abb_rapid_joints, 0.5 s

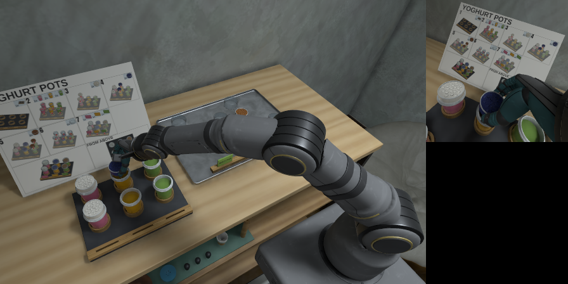R joints -50 47 -14 78 -3 12 60, 543 413 111, 3 47 -88, 100 -5 0, 44, tips 13 9 105, 18 66 105, 3 65 105. Torso joints 541. Base. Camera 6 435 738, 58 -36 -73, -48 -88 5
MoveAbsJ [-50.2,47.4,-14.3,77.6,-3.1,11.8,60.1], vmax, fine, tool0;
g_MoveTo 43.5;
Set_thumb [12.6,9.2,104.6];
Set_index [17.6,65.6,105.3];
Set_middle [2.9,65.1,105.0];
Set_torso [540.5];
Set_base [0.0,0.0,0.0];

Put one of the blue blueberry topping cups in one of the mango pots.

MoveAbsJ [-50.0,49.1,-14.3,76.6,-3.1,12.0,60.0], vmax, fine, tool0;
g_MoveTo 28.7;
Set_thumb [11.6,21.2,103.6];
Set_index [17.3,57.6,104.3];
Set_middle [3.1,60.6,104.1];
Set_base [0.1,-0.1,0.0];
